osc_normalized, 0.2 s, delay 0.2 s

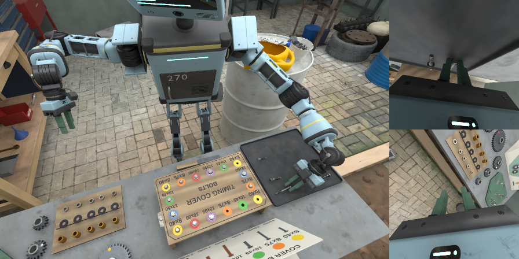R 344 -498 267, 43 0 -90, 89 -16 42, 33. L 577 396 21, 18 -60 -78, 96 30 -1, 16. Base. Camera 886 -35 838, -64 5 -77, 10 99 -2

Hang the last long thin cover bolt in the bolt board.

[0.000, 0.000, 0.000, 0.000, 0.000, 0.000, 0.40, 0.000, -0.001, 0.062, 0.006, 0.002, 0.000, 1.00, 0.000, 0.000, 0.000]
